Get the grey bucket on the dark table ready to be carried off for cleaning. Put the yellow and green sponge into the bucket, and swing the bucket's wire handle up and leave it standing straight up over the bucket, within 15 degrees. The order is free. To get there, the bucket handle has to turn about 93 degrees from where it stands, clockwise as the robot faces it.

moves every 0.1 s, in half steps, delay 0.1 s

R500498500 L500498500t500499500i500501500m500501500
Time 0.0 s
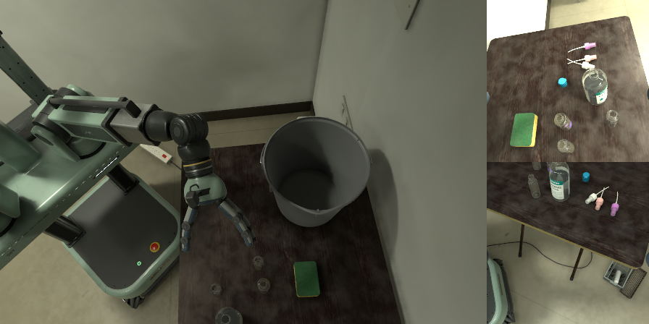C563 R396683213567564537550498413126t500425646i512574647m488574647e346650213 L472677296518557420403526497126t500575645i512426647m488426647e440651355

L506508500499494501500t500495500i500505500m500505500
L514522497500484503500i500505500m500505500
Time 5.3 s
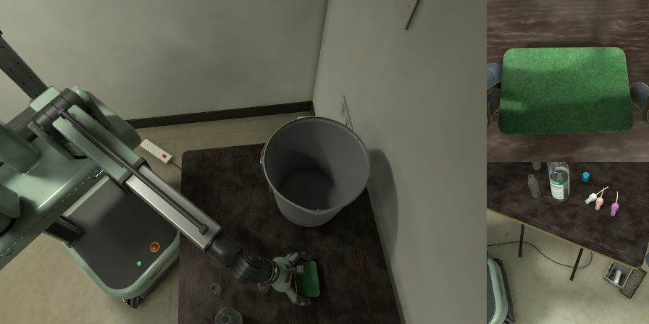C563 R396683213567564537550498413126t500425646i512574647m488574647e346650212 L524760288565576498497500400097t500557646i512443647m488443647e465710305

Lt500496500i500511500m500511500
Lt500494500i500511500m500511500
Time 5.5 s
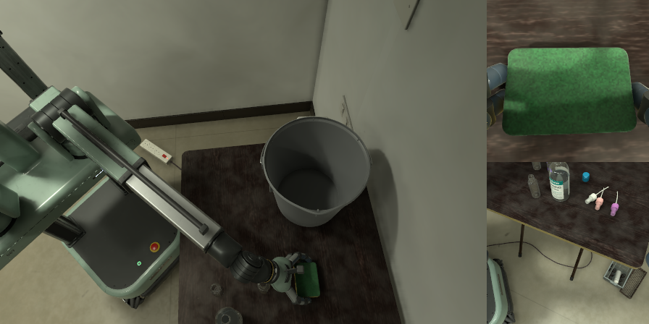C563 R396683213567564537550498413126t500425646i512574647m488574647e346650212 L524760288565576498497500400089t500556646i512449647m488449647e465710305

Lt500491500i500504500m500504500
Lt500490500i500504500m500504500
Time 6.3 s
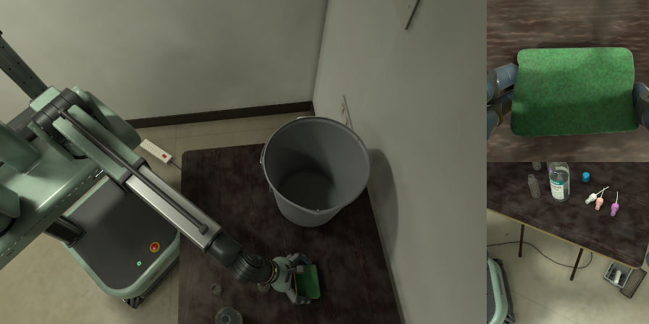C563 R396683213567564537550498413126t500425646i512574647m488574647e346650212 L524760288565576498497500400084t500557645i512456647m488456647e465710305

Lt500489501i500502500m500503500
Lt500486501i500505500m500505500
Lt500486500i500508500m500508500
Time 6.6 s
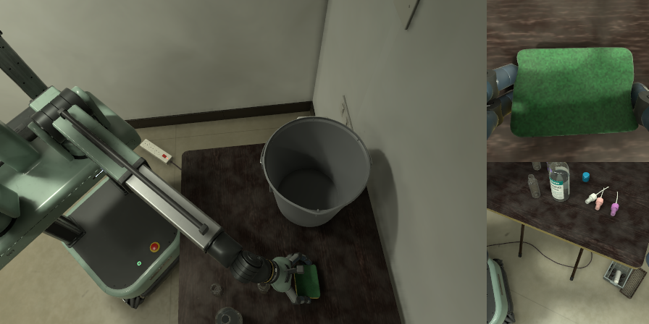C563 R396683213567564537550498413126t500425646i512574647m488574647e346650212 L524760288565576498497500400081t500553646i512454647m488455647e465710305

hold
Lt500490499i500508499m500507499
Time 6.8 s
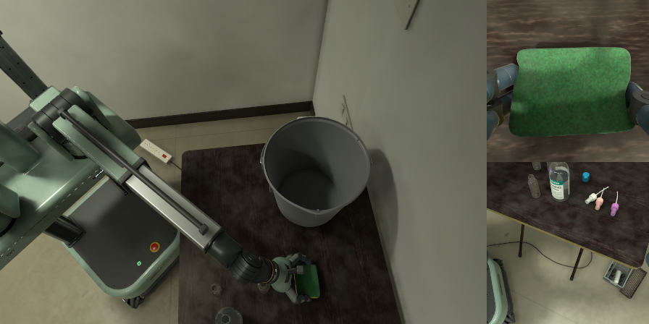C563 R396683213567564537550498413126t500425646i512574647m488574647e346650212 L524760288565576498497500400076t500549646i512456647m488456647e465710305

L499500501t500491499m500507499
Lt500491500i500508500m500508500
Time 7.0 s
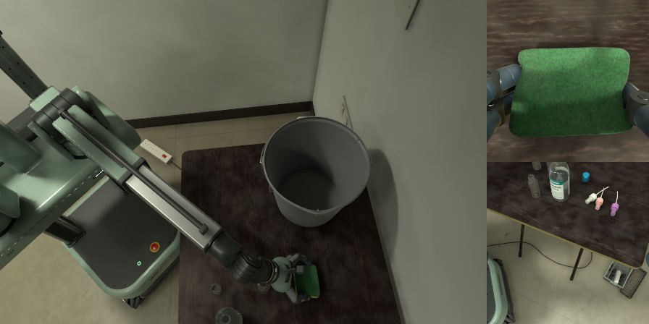C563 R396683213567564537550498413126t500425646i512574647m488574647e346650212 L524760288565576498497500400070t500546645i512459646m488459646e465710305

Lt500490500i500508500m500508500
L500500500t500490500i500508500m500508500
Lt500490499i500508499m500508499
Lt500490499i500508499m500508499
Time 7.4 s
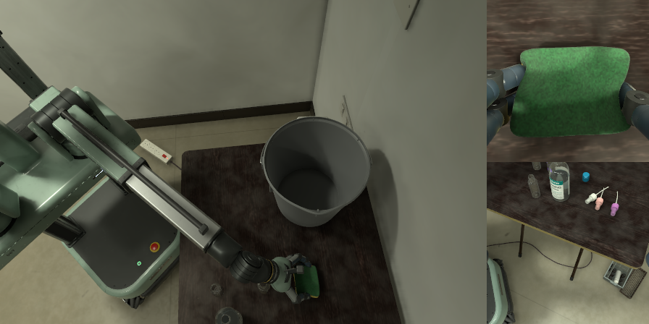C563 R396683213567564537550498413126t500425646i512574647m488574647e346650212 L524760288565576498497500400066t500544645i512461647m488461647e465710305

Lt500491499i500507499m500507499
Lt500494500i500505500m500506500
L501496501t500496500i500504500m500504500
L501478501501502501500t500497500i500503500m500503500
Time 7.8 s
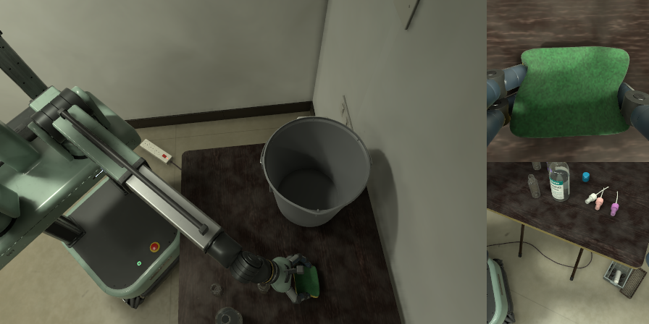C563 R396683213567564537550498413126t500425646i512574647m488574647e346650212 L524760288565576498497500400064t500543645i512462646m488462647e465710305

L501454501501504501500t500497500i500503500
L500420500503506500500m500503500
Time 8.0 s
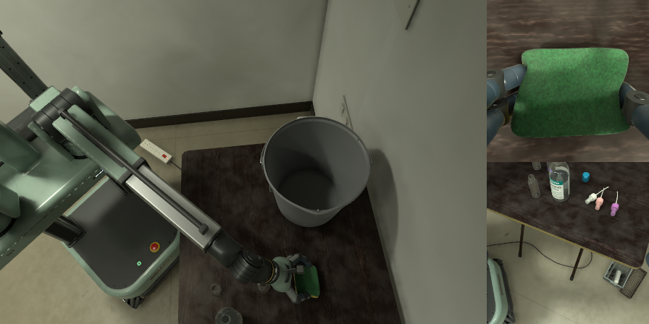C563 R396683213567564537550498413126t500425646i512574647m488574647e346650212 L524758288565576498497500400067t500545645i512461647m488461647e465708305

L501392499503506500500t500494500i500504500m500505500
L503372500504508502500t500490499i500507499m500508499
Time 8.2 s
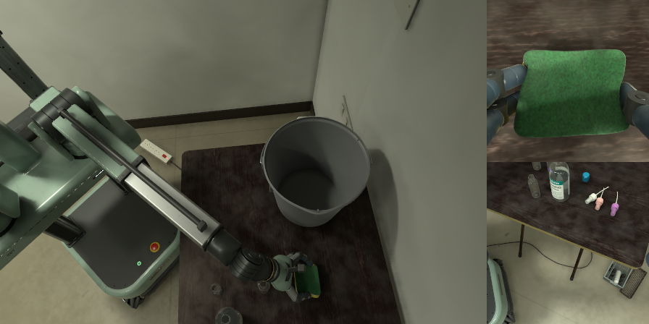C563 R396683213567564537550498413126t500425646i512574647m488574647e346650212 L524750288565576497495501400068t500545645i512461647m488460647e465701305

L504362502504508502500t500488499i500509499m500510499
L506358506504508502500
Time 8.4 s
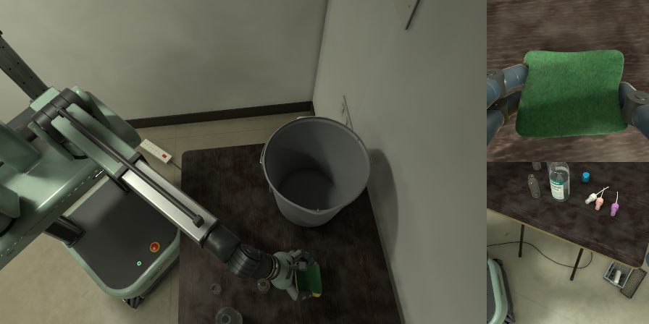C563 R396683213567564537550498413126t500425646i512574647m488574647e346650212 L524739288564576497492502400064t500543645i512463646m488461647e466692306

L505356511504508502500t500492499i500505499m500507499
L505356520504508502500t500494500i500504500
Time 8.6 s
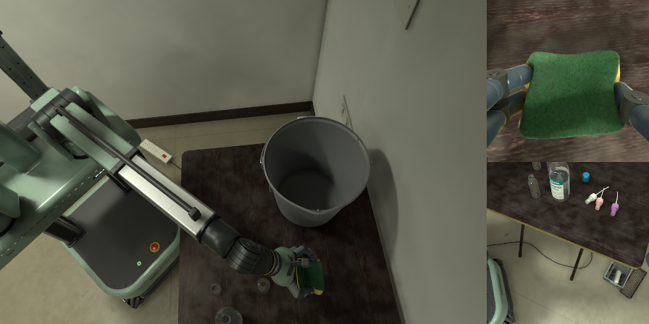C563 R396683213567564537550498413126t500425646i512574647m488574647e346650212 L525728289564577496490503401060t500541645i512465646m488463647e466682306

L505356528504508502500t500496500i500503500m500505499
L506360541503508503500t500497500i500502500m500504500
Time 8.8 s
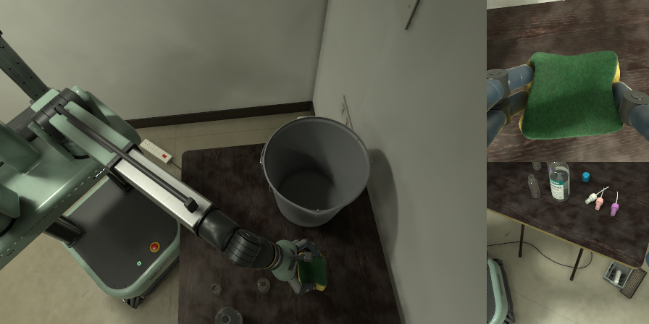C563 R396683213567564537550498413126t500425646i512574647m488574647e346650212 L525716291564577496488504401061t500542645i512465646m488463647e467672308

L506366552503508503500t500497500i500502500
L507376571501506504500t500497500i500501500m500503500
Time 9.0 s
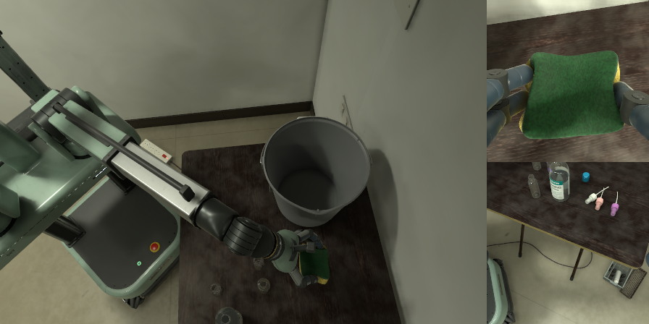C563 R396683213567564537550498413126t500425646i512574647m488574647e346650212 L526705294563578495485505401063t500543645i512464647m488462647e468662312

L505386586503506506500
L505402603501506507500
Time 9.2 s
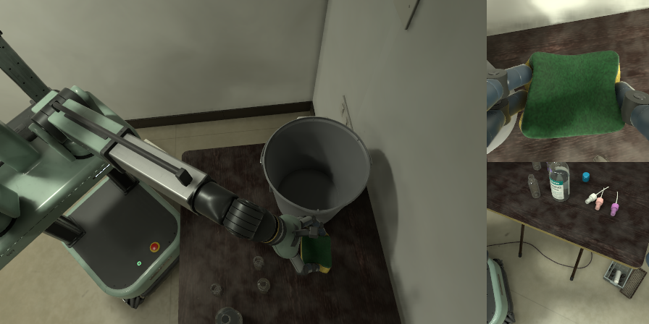C563 R396683213567564537550498413126t500425646i512574647m488574647e346650212 L526698299562578494484505401064t500544646i512464647m488462647e468658315

L505416618501506507500t500496500
L504436629498504507500
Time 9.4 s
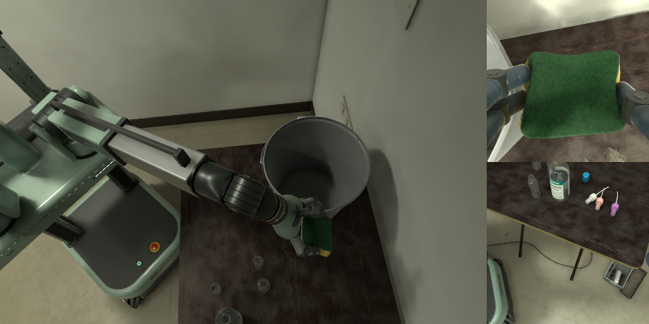C563 R396683213567564537550498413126t500425646i512574647m488574647e346650212 L527688310560580493482505402065t500544646i512463647m488461647e469647326

L504454637498504507500t500496500i500502500
L504474640498504507500
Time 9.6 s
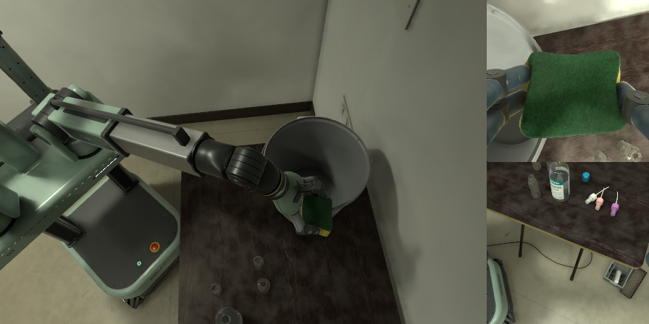C563 R396683213567564537550498413126t500425646i512574647m488574647e346650212 L527685318559581492481505402065t500544646i512463647m488461647e470644331

L504490643498504507500
L504504640497502508500t500494499i500504499
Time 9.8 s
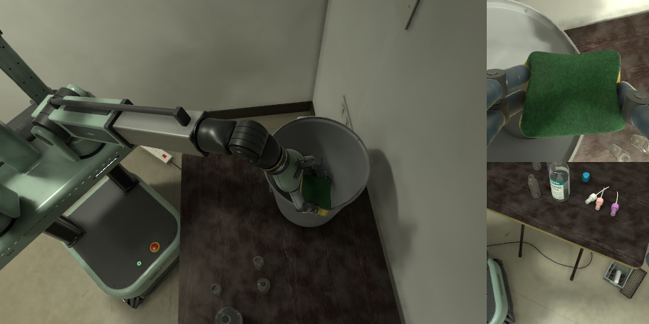C563 R396683213567564537550498413126t500425646i512574647m488574647e346650212 L527683332556582491479503402066t500545646i512462647m488461647e471641346

L504514634498500510500t500493499m500506499
L503520616497500508500i500505499
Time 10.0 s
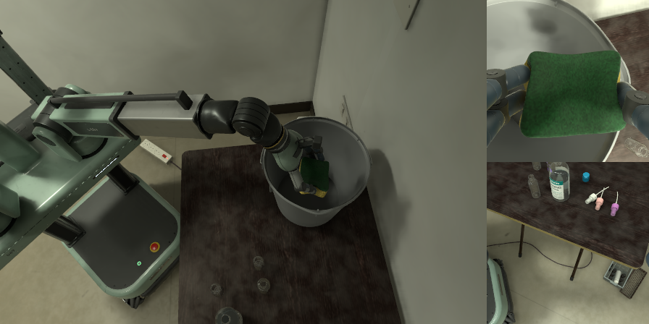C563 R396682213567564537550498413126t500425646i512574647m488574647e346650212 L527683341555583490479502402065t500544646i512463647m488461647e471641352

L502522592498500507500t500494500i500504500
L502516559t500495500i500503500m500505500
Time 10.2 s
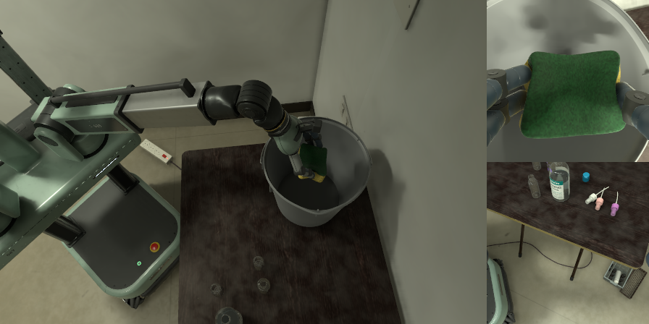C563 R396682213567564537550498413126t500425646i512574647m488574647e346650212 L528686352552584489479501402064t500544645i512463646m488462647e473643364

L501508530500500503500m500504500
Lt500496500i500502500
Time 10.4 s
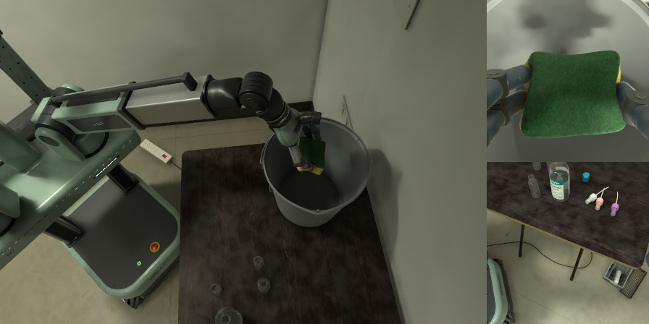C563 R396682213567564537550498413126t500425646i512574647m488574647e346650212 L528687355552585489478500402065t500544645i512463647m488461647e473644367

hold
hold
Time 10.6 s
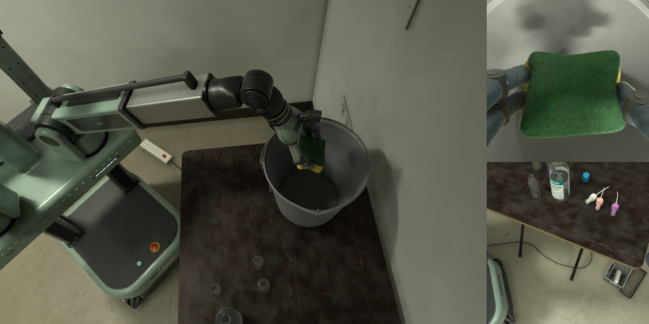C563 R396682213567564537550498413126t500425646i512574647m488574647e346650212 L528687356551585489478500402065t500544645i512463647m488461647e473644367

L497524500500500506500
L496552498503500511500
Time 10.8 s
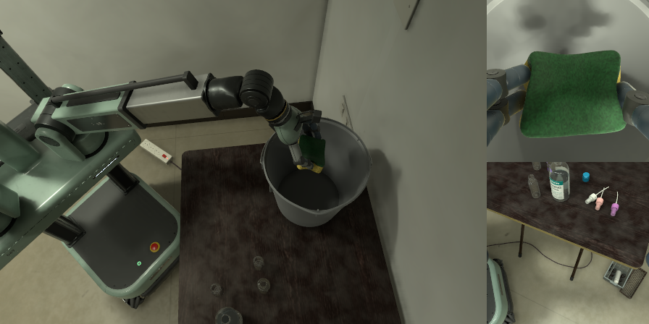C563 R396682213567564537550497413126t500425646i512574647m488574647e346650212 L528687356551585489478500402066t500545646i512463647m488461647e474644367

L493584501504500518500t500495500
L492606500505500523500
